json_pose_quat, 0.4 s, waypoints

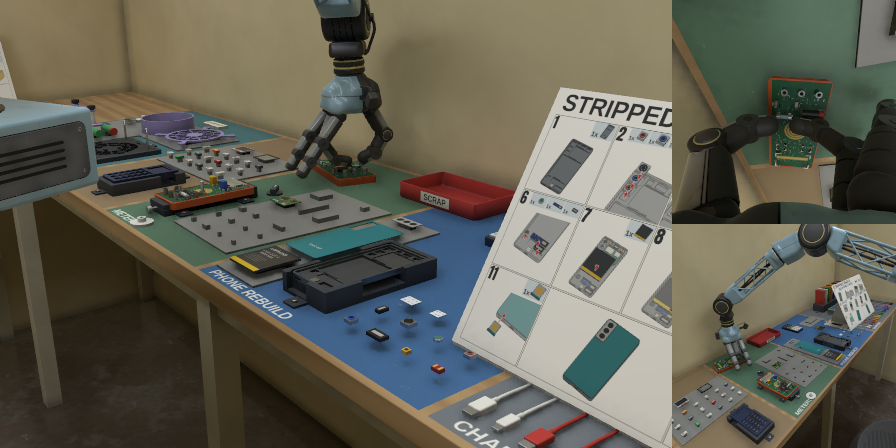R 912 32 29, 4 -4 -100, -82 58 -5, 12, tips 0 -19 158, 30 120 161, 0 17 160, -30 122 159. Camera -325 -747 390, 79 53 -32, 55 -83 -2
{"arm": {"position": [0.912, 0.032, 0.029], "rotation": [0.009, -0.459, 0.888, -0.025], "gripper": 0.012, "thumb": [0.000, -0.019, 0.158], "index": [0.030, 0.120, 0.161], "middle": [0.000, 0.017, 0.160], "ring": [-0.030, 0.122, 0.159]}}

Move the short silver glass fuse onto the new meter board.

{"arm": {"position": [0.911, 0.032, 0.025], "gripper": 0.000, "thumb": [0.000, -0.010, 0.153], "middle": [0.000, 0.002, 0.152]}}
